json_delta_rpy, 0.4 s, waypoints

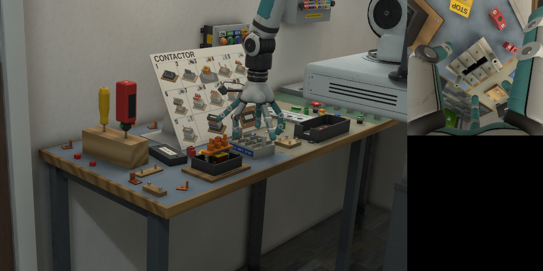R 482 -49 69, 0 0 -100, -14 -99 0, 125, tips 0 -71 147, 113 -36 129, 41 57 147, -42 57 147, -113 -37 129. Base. Camera -470 1220 548, 64 -71 -30, -73 -68 4

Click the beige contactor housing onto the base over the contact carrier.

{"arm": {"position": {"x": 1.2, "y": -0.6, "z": -38.3}, "rotation": {"roll": -0.1, "pitch": 0.0, "yaw": 0.2}, "thumb": {"thumb_x": 0.0, "thumb_y": -0.2, "thumb_z": 0.0}, "index": {"index_x": 0.1, "index_y": 0.0, "index_z": 0.2}, "middle": {"middle_x": 0.1, "middle_y": 0.3, "middle_z": 0.0}, "ring": {"ring_x": 0.4, "ring_y": -0.2, "ring_z": -0.2}, "little": {"little_x": -0.1, "little_y": 0.1, "little_z": -0.1}}, "base": {"forward": -0.1, "left": 0.0, "turn_left": 0.0}}
